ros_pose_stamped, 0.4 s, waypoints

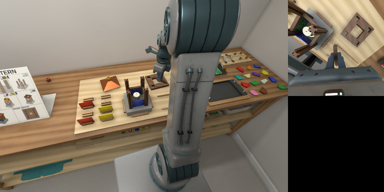R 472 -107 179, 1 3 -100, 69 -72 -1, 11. Camera -4 128 682, 59 -18 -78, -29 -96 0
pose: {position: {x: 0.4719, y: -0.1070, z: 0.1790}, orientation: {x: -0.929, y: -0.371, z: -0.012, w: 0.012}}
gripper: {position: 0.0108}

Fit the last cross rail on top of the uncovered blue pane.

pose: {position: {x: 0.4348, y: -0.0178, z: 0.2151}, orientation: {x: -0.818, y: -0.575, z: -0.020, w: 0.019}}
gripper: {position: 0.0000}
